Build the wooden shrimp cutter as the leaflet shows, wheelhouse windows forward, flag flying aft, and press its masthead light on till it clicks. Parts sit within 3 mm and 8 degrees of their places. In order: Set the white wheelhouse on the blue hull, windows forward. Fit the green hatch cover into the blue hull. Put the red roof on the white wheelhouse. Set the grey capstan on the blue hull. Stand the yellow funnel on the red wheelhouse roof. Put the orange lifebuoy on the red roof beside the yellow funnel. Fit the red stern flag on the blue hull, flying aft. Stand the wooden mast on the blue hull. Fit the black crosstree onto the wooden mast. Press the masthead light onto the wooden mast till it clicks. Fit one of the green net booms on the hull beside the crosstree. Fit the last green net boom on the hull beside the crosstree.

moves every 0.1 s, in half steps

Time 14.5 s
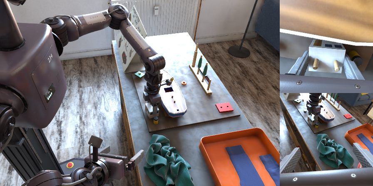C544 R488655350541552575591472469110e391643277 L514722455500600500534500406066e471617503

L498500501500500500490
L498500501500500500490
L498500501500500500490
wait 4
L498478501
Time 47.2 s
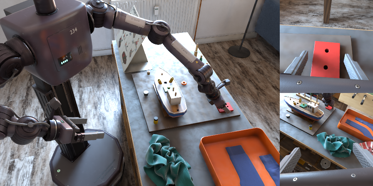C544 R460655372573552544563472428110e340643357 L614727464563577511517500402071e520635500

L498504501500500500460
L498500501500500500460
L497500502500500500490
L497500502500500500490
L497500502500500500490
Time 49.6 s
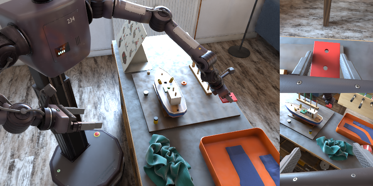C544 R460640372573552544563472428110e340632356 L614708464563577511517500401057e521620503

R498460501e500458497 L498460501e499464491
R496466501e502458499 L498464501e498468490
R496476501e498464501 L497474502e497474485
R497490502
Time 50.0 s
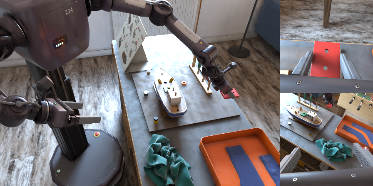C544 R460634372573552544563472428110e340624357 L614701464563577511517501402057e521612502

hold
hold
hold
L498496501
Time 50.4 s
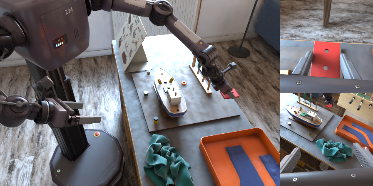C544 R460634372573552544563472428110e340623357 L614702464563577511517501401057e521612502

L493496500500504500500
L480492499500512500500
L466486500499520498500
L452482497499530498500
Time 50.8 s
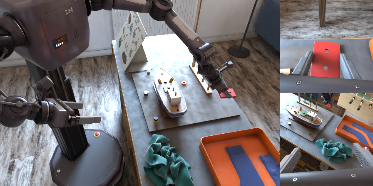C544 R460634372573552544563472428110e340623357 L610701463564576506509500400057e521609509

L442482494500536500500
L438482495501538502500
L438480492500538500500
L438482492498538501500
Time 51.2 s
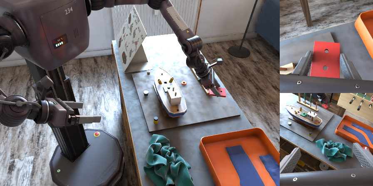C544 R460634372573552544563472428110e340623357 L595696461563576486477501403057e519603526

L439482494498536501500
L439480494500536500500
L438480495500538500500
L438482495500538500500
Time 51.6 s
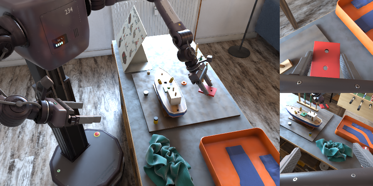C544 R460634372573552544563472428110e340623357 L582692460556577469451501413057e513599539

L438482495500538500500
L437482493500536500500
L435480494500536500500
L435482494500538500500
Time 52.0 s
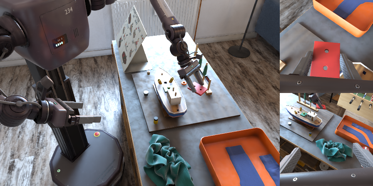C544 R460634372573552544563472428110e340623357 L568688458546577455429501430057e507597548

L436482496498538501500
L436480496498538501500
L436480496500536500500
L433482496500536500500
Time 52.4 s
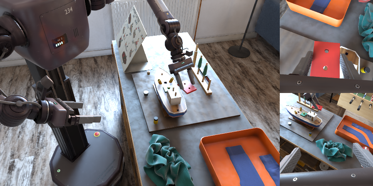C544 R460634373573552544563472428110e340623357 L554685457531576443412501453057e502595555

L436484496500536500500
L444488497500532500500
L454492498500526500500
L466502500500518500500
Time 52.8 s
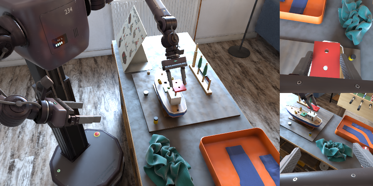C544 R460634372573552544563472428110e340623357 L543683457518576438404501474057e498595558

L476510500498512501500
L488520501
L496520501500502500500
hold
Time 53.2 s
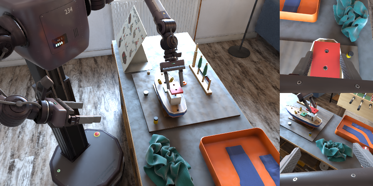C544 R460634372573552544563472428110e340623357 L541686457515576437403500478057e499595558

hold
hold
L498502501
L498506501
L498510501
